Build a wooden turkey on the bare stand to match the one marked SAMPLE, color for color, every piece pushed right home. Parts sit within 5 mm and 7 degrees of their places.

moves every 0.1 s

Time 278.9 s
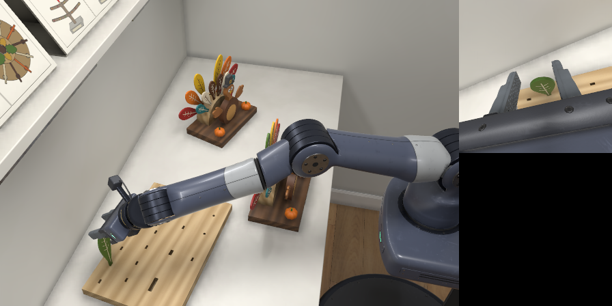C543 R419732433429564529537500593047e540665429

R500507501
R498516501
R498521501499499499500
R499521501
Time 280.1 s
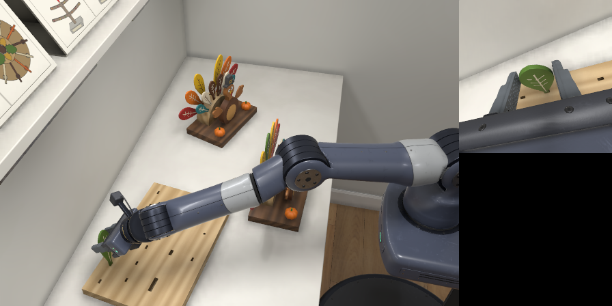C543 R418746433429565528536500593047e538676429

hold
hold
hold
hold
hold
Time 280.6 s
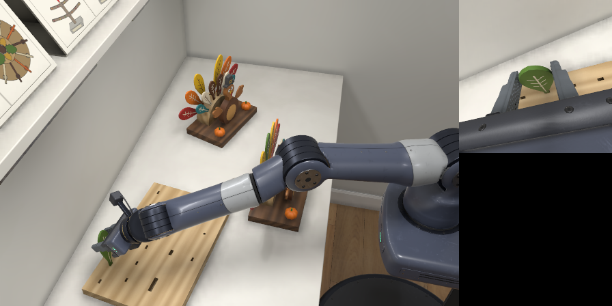C543 R418745433429565528537500593043e538676429

R502489501
R502479501
R502470501
R502468503498501501500
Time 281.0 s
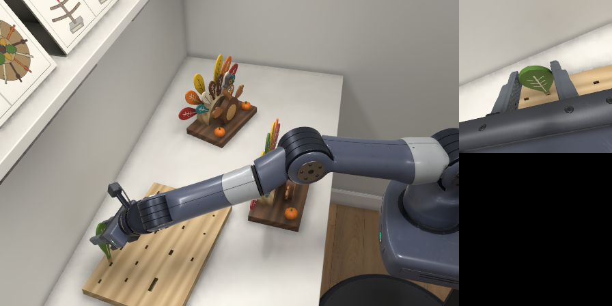C543 R418736433429565528537500593043e539671429

R505462511490509504500
R509460522482518507500
R513463533476523509500
R516469541473526510500
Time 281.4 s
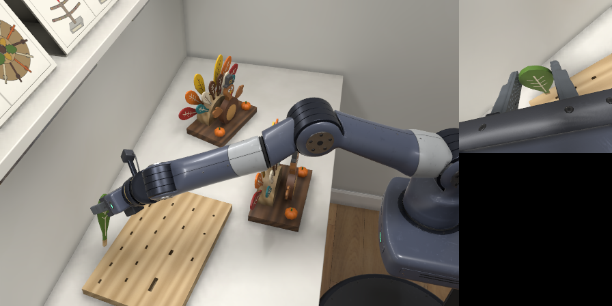C543 R422721444429565528558531575043e542655434

R517475543472527510500
R517479543471528511500
R516482542471528512500
R516483541471528512500
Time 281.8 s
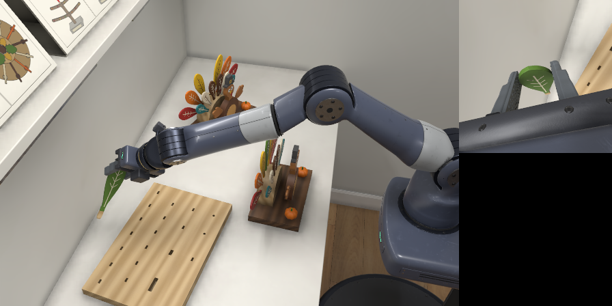C543 R429712462430565530571565526043e548643443

R515486539471527511500
R515487538472527511500
R515488538472528512500
R515489536472528512500
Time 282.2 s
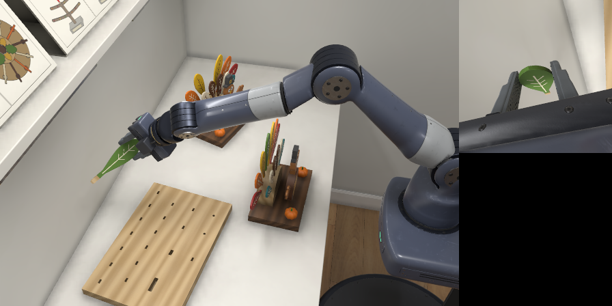C543 R435707478430565531557576468043e553635450

R514490536472528512500
R514490536472528512500
R514491535472528513500
R514492535472527513500
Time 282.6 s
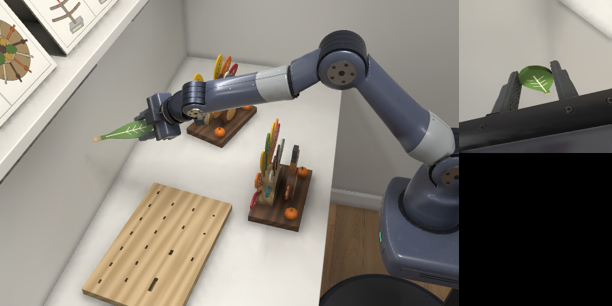C543 R441704493431565533519560422043e557631457

R513492534472527513500
R513492535472528513500
R514493534472528513500
R514493534472527514500
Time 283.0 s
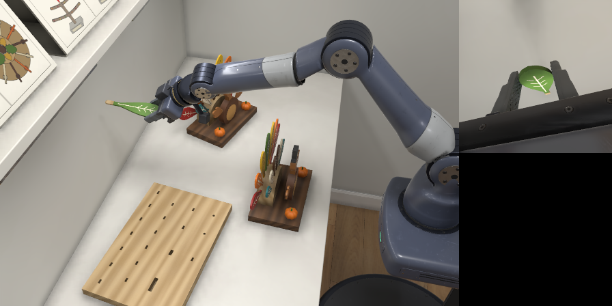C543 R447701508432565534473521406043e560629463

R514493534472527514500
R513495534472528513500
R513495534472528514500
R514496534472528514500
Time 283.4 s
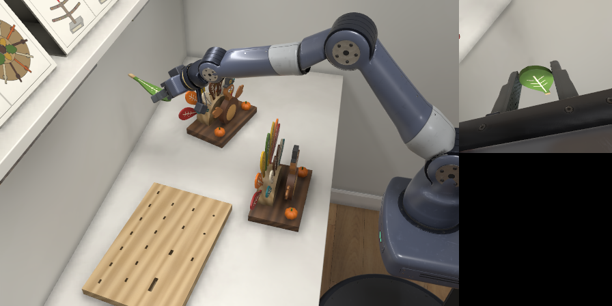C543 R453699523432565535438474426043e564628470

R514495534473527514500
R513496535473527514500
R513497535473527514500
R514497535473528515500
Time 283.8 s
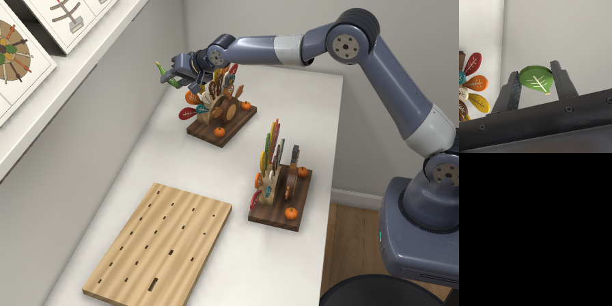C543 R457698536433565536426442467043e566629477

R515497535473528515500
R514497536473527515500
R514498537472527515500
R514499536473527515500
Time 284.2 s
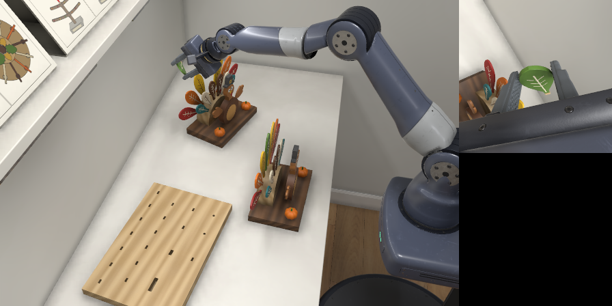C543 R463697552433564537440424524043e568631484

R515500538473528515500
R516501538474527515500
R516503539474527515500
R516504541473527516500
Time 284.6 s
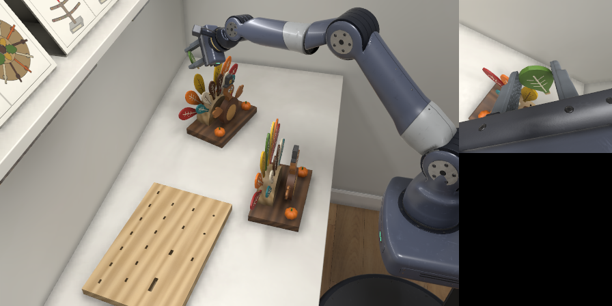C543 R471698571434564539483437576043e570636492

R516507542473527516500
R517511543474528516500
R517516542475527515500
R516521540475525515500
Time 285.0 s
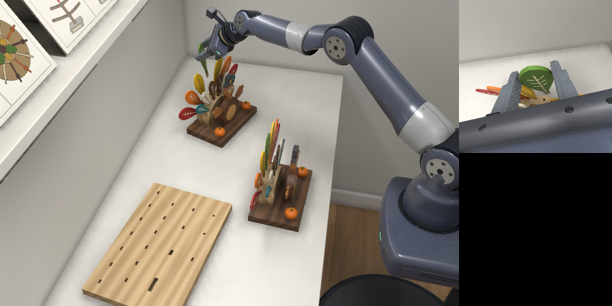C543 R477703587435564540525468591043e571646503

R513526533478522514500
R509528522483518511500
R505522510489512507500
R503514503494507504500
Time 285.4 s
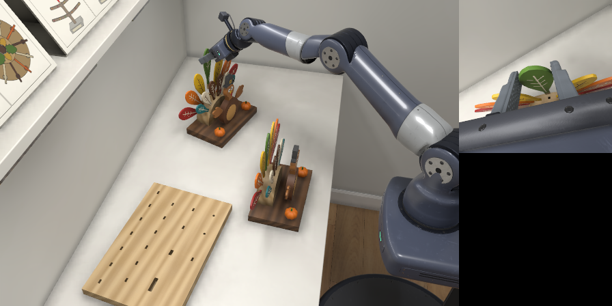C543 R481715598435564541553499585043e571657510

R502506500
R501502499
R501499499500500500500
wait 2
R501500498
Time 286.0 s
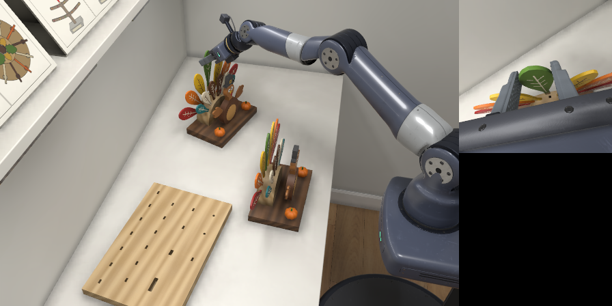C543 R481717598435564541554501584043e571658510

R502502497
R503503497500501500500
R503504497
R502506498
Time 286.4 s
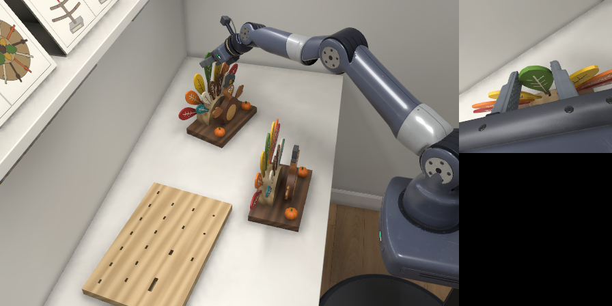C543 R482718597436564542555501584043e571657509

R501507499501500500500
R501508500
R501507499
R502507499
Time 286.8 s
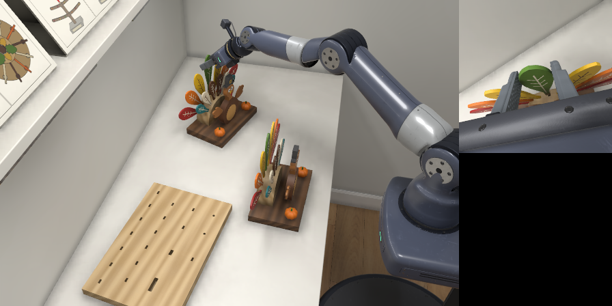C543 R482720597435563542555500584043e571658510

hold
hold
R501502499
R501497498
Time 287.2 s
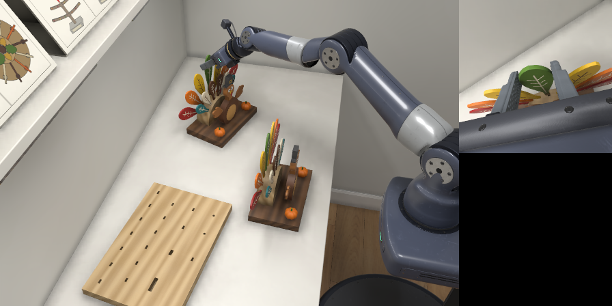C543 R482720597435563543555500584043e571658510

R501493498
R501491499
R501493500
hold
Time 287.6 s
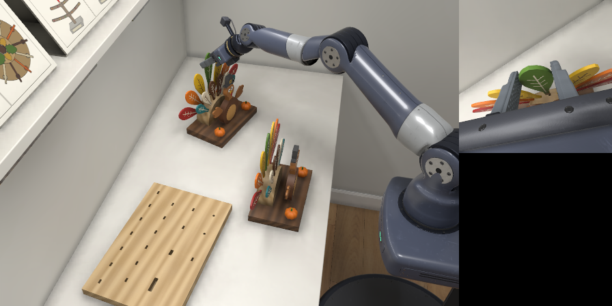C543 R482718597436564542555500584043e571657509

hold
hold
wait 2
R501498498
R501498497
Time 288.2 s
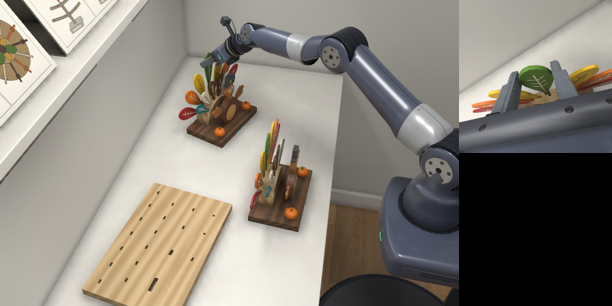C543 R482718597436564542555500584043e571656509

hold
hold
hold
R501501500
R502504500
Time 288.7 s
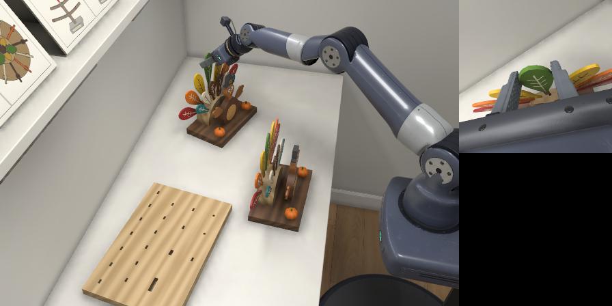C543 R482718597436564542555500584043e571656509

R502505500
R501504499
R501505499
R501506499501500500500
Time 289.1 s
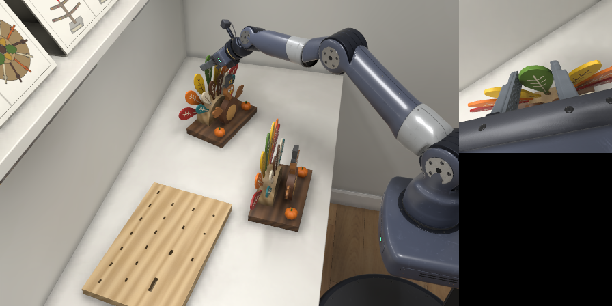C543 R482721597436564542555500584043e571657509

R501504499
hold
hold
R501503499
R501508499
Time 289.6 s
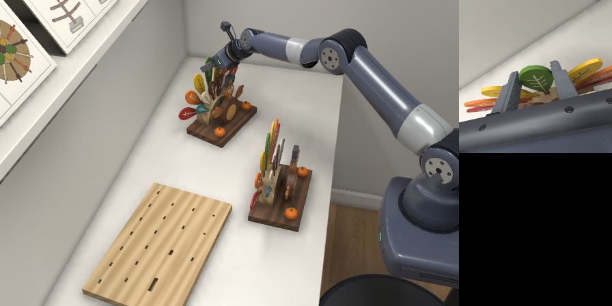C543 R482723597436564543555499584043e571658509

R501510499
R501507500499500501500
R501503499
R501501499
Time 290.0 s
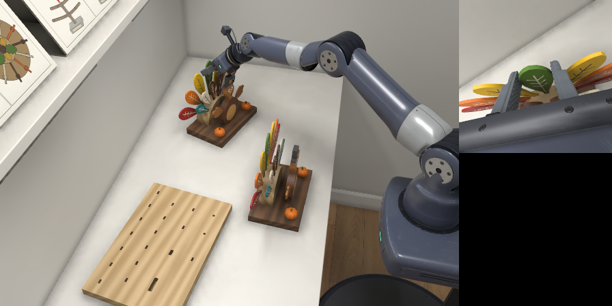C543 R482726597435563542555500584043e571660510

hold
hold
R500500499500500500510
R500500499500500500504
R501499499
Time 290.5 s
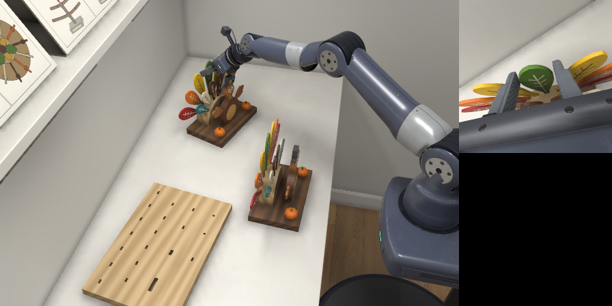C543 R482726597435563543555500583052e571660510

R501496499
R501489499
R501481499
R502472499
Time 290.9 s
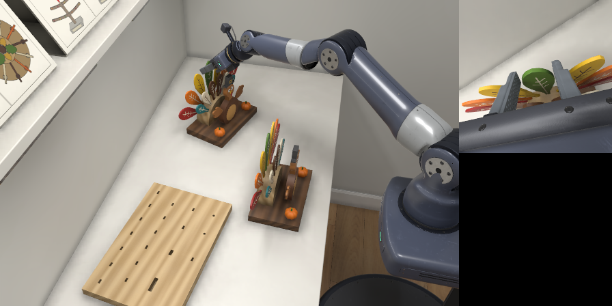C543 R482722597435563543555500584047e571658509

R503468499500500500513
R511464497
R521462495
R531465492
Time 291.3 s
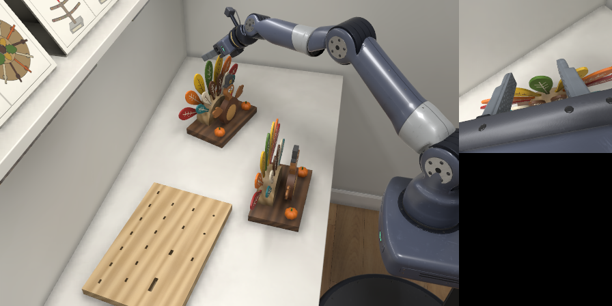C543 R487708596435563543555500583060e575647507

R537470491
R536476491
R530481492
R521487495
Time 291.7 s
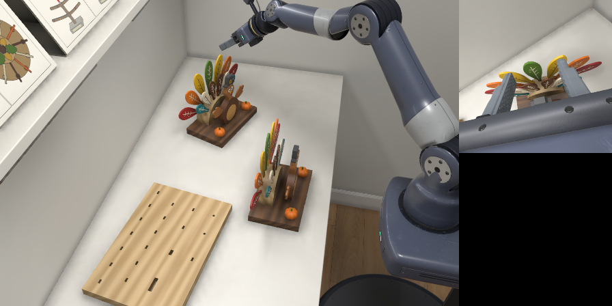C543 R501697592435563543555500583060e585631502

R513491497
R506495498
hold
hold
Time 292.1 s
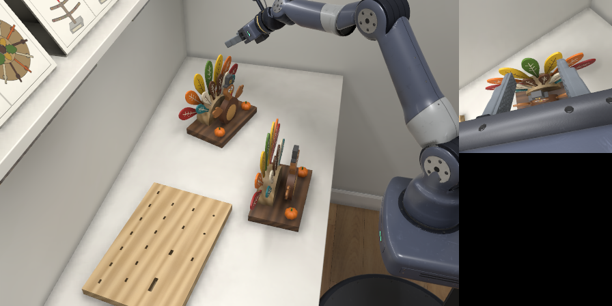C543 R504695591435563543555500584060e587629500

hold
hold
hold
hold
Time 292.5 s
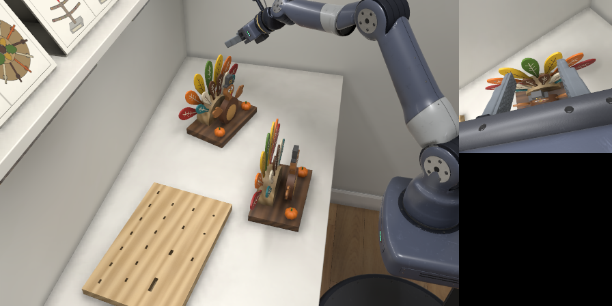C543 R504695591435563543555500584060e587629500

hold
hold
hold
hold
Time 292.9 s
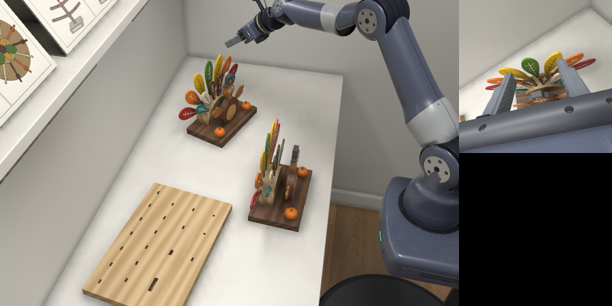C543 R504695591435563543555500584060e587629500

done
